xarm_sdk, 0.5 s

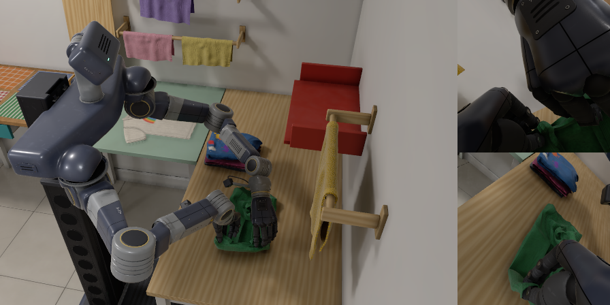R 418 -98 909, 0 -17 -98, 4 98 -17, 0, tips 15 37 126, 22 52 126, 7 51 127, -13 47 122, -28 49 109. L 538 -99 907, 8 -34 -94, -21 91 -35, 0, tips 14 -38 125, 22 -54 127, 1 -52 127, -12 -47 122, -28 -49 110. Base. Camera 591 -945 1982, -13 75 -64, 99 17 0
right.set_servo_cartesian([418.2, -98.2, 909.1, -170.1, 0.4, 177.7])
right.set_gripper_position(0)
right.move_thumb(15.3, 37.0, 125.5)
right.move_index(21.5, 51.6, 126.0)
right.move_middle(7.4, 50.8, 126.9)
right.move_ring(-12.6, 47.3, 121.9)
right.move_little(-27.8, 49.2, 109.4)
left.set_servo_cartesian([537.5, -99.0, 907.1, -159.5, 0.1, -166.7])
left.set_gripper_position(0)
left.move_thumb(14.2, -38.0, 125.5)
left.move_index(21.9, -53.5, 126.6)
left.move_middle(1.0, -52.1, 126.6)
left.move_ring(-12.2, -47.4, 121.8)
left.move_little(-27.5, -48.8, 109.6)
base.move(0.0, 0.0, 0.0)

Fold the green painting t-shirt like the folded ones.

right.set_servo_cartesian([420.4, -37.5, 931.6, -163.0, 0.3, 177.8])
right.move_thumb(19.2, 75.5, 106.4)
right.move_index(19.0, 32.4, 116.6)
right.move_middle(4.7, 38.6, 119.6)
right.move_ring(-12.6, 47.1, 121.8)
right.move_little(-27.8, 49.4, 109.3)
left.set_servo_cartesian([538.9, -38.1, 929.5, -152.2, 0.1, -166.6])
left.move_thumb(19.4, -75.6, 106.6)
left.move_index(18.9, -29.9, 116.0)
left.move_middle(4.5, -40.0, 120.4)
left.move_ring(-12.2, -48.1, 121.7)
left.move_little(-27.5, -48.7, 109.5)
